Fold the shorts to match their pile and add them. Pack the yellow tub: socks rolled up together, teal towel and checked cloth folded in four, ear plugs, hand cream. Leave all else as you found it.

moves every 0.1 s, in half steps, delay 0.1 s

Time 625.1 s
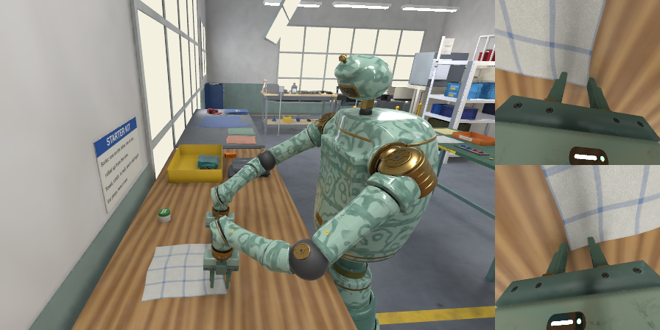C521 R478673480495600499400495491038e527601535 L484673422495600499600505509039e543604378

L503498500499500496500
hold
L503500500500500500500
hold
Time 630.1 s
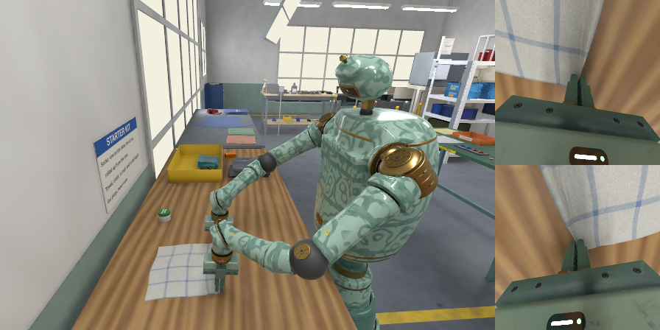C521 R477677480492600500401492491003e527602532 L484676422492600499599508509004e543605379

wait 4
R501492501 L501492499
R503480500 L503480497
R503470500499500499500 L503472497
R504468502 L506470497
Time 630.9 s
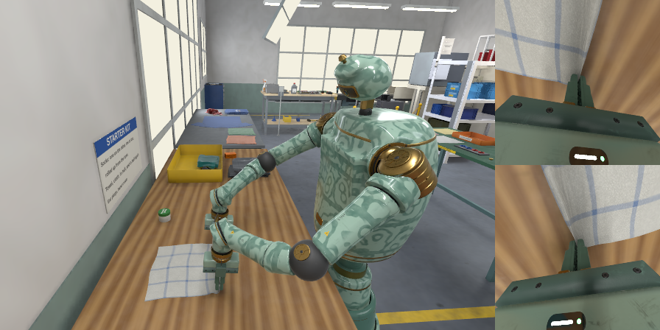C521 R477675480493600500401493491003e527601533 L484674422493600499599507509003e543605378

R504468502 L504470499501498499500
R504468502 L504470499
R507470502 L504470499
R508470500 L507470499
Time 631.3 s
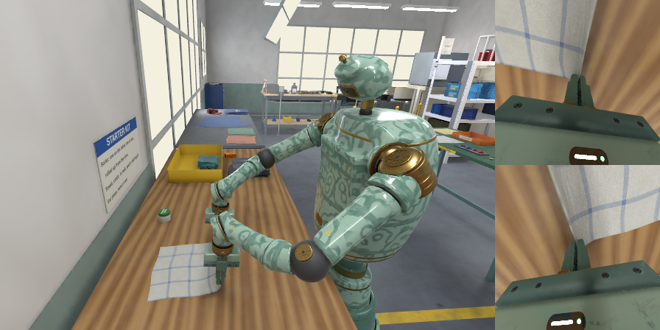C521 R478668480493600499401493491003e526599536 L485667422493600500599507510003e543603375

R508468500 L508468500
R507466502 L508466500
R510466502 L508466500
R513466502 L511468501
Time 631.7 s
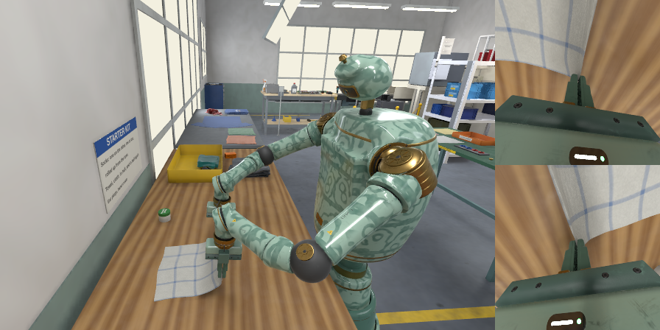C521 R479661480493600499401493491003e525596539 L486660422493600500599507510003e542600372

R513464502 L511466501499500499500
R513464502 L511464501
R515466502 L513464499
R515464502 L516464499
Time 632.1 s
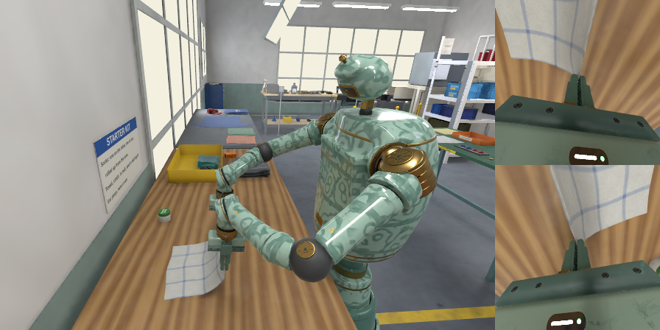C521 R482653481493600499401493491003e524593542 L489653422493600500599507509003e541597369

R515464502 L514464501
R517464501 L514466501
R518464502 L516464499
R518466502500500497500 L517464501500500497500
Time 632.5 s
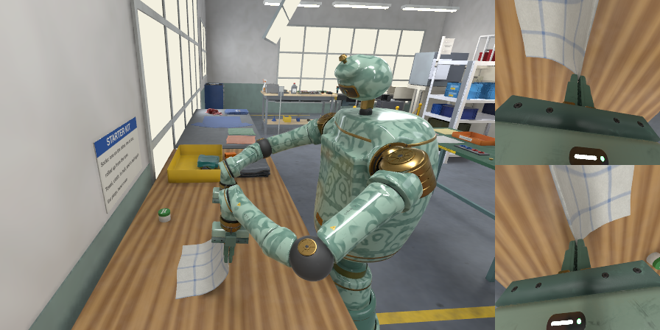C521 R485645481493600499401493491003e523589545 L491645422493600500599507509003e541594366

R518466502 L520466501
R520466504500500497500 L520466501
R521466502 L520468501500500497500
R523466501502500496500 L520468501
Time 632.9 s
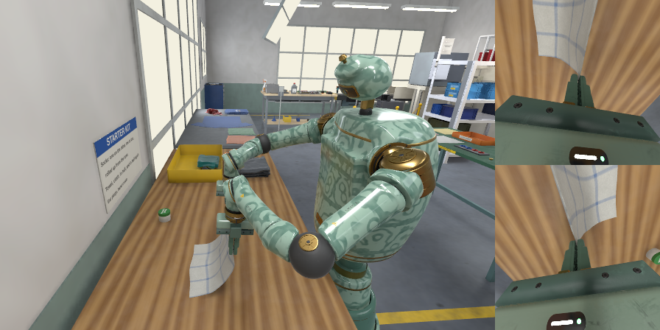C521 R489638481494600499401494491003e522585548 L495637423494600500599506509003e540589364

R521468502 L520468501
R521468502 L520468501500500497500
R521468502 L520468501499500496500
R521470502501500499500 L518468499
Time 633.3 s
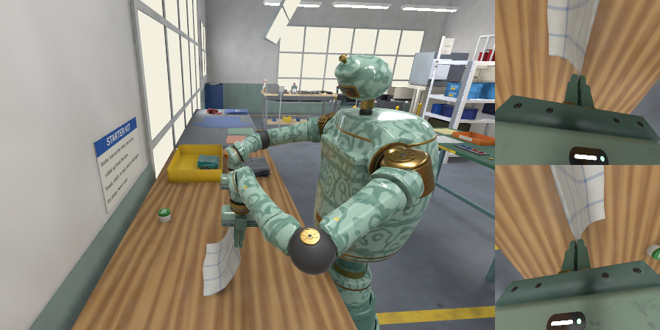C521 R494631482495600499400495491003e522580550 L499630423495600500599505509003e539585361

R520470504500500497500 L517470501
R518470502500500497500 L517470501500500497500
R517470501500500497500 L517470501
R515470502502500496500 L516472499500500497500
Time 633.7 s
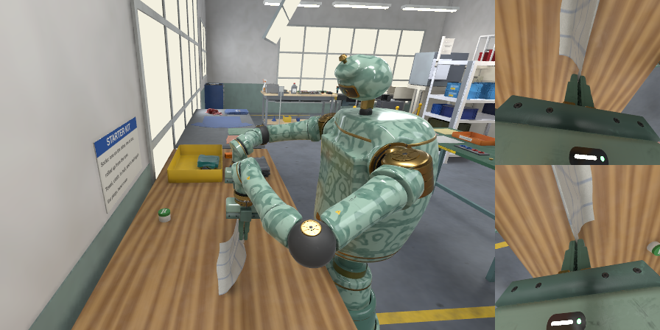C521 R498624482497600499400497491003e521575551 L503623424497600500600503509003e538579360

R515470502 L516472499499500496500
R515472502 L514470501
R515474502500500497500 L514472501500500497500e497484497
R515472502 L514472501
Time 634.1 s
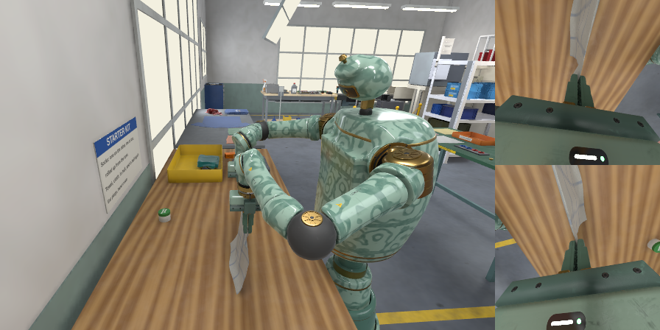C521 R501618482498600500400498491003e520570552 L506617424498600500600502509003e537574359

R513472502500500497500 L513472499500500497500
R511474503 L513474499
R507484502501500499500 L508484500
hold
